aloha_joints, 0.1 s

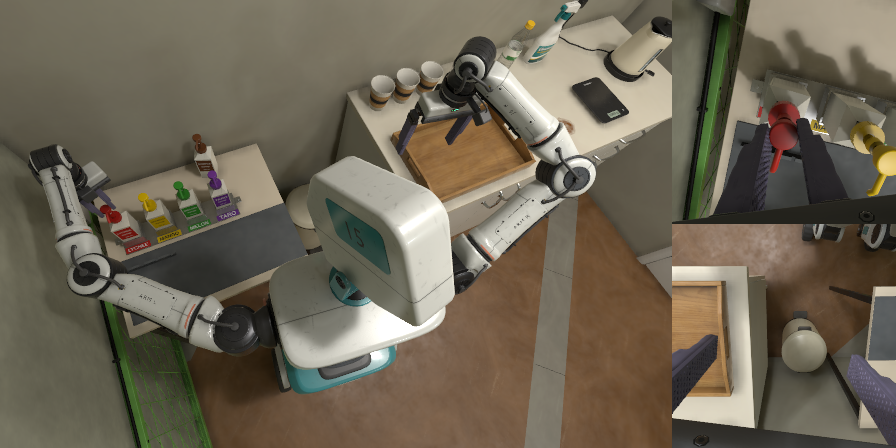R joints 156 49 -119 95 -48 111 -137, 358 -291 520, 0 0 -100, 0 100 0, 128. L joints 88 57 -82 47 85 -93 -159, 526 564 221, 1 1 -100, 52 -85 0, 26. Torso joints 401. Base. Camera -61 160 1231, 34 -22 -91, -29 -95 12
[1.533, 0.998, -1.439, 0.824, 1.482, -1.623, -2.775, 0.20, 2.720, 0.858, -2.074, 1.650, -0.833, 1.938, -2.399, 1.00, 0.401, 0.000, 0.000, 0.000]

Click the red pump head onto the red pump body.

[1.538, 0.996, -1.433, 0.816, 1.485, -1.640, -2.788, 0.33, 2.722, 0.857, -2.073, 1.647, -0.832, 1.941, -2.400, 1.00, 0.400, 0.000, 0.000, 0.000]
